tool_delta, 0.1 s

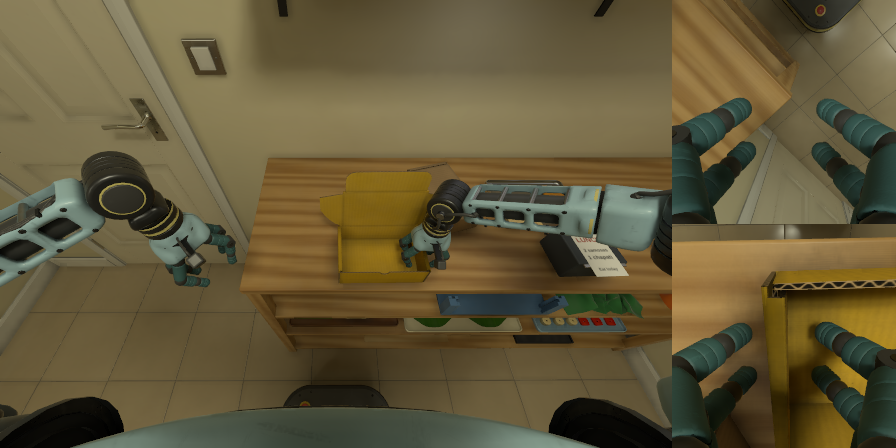R 218 610 328, 0 100 -1, -100 0 1, 43, tips 18 -30 131, 19 29 131, -19 29 131, -19 -29 131. L -237 460 233, 17 99 0, -70 12 -71, 44, tips 18 30 131, 19 -30 131, -19 -30 131, -19 30 131. Base. Head 0 54. Camera 1502, 0 81 58, 100 0 0

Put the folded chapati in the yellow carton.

R505499447500499498504t500498500i500502500m500501500r500499500 L500500500500500500499t500500500i500500500m500500500r500500500 B500500500
